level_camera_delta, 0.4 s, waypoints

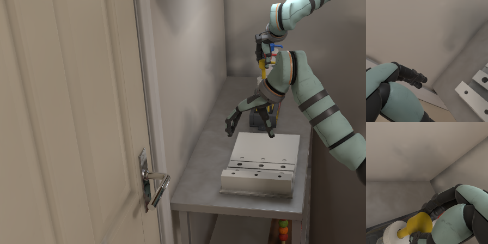R 209 626 1662, -1 100 4, -28 -5 96, 19, tips 13 23 104, 20 55 105, 6 53 105. L 120 638 1224, 0 100 -1, 95 0 -31, 81, tips 13 10 103, 18 -89 104, 3 -89 105. Base. Camera 828, -3 44 90, 100 7 0

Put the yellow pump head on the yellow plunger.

R500508500500500500485t503526490i497483494m499490496 L500500500 B500500500
